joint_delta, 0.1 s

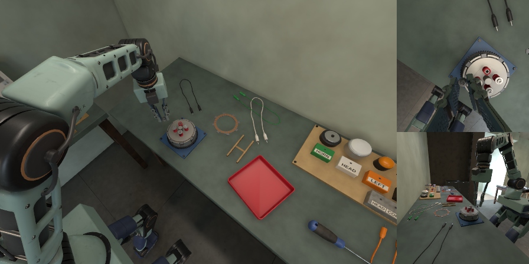R joints 11 31 43 92 -22 66 -17, 511 173 139, 0 0 -100, 81 -59 0, 18. Torso joints 300. Base. Camera 316 -253 689, 35 41 -84, 66 -75 -9

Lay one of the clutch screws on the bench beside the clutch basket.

R469484511556503466558482 B500500500
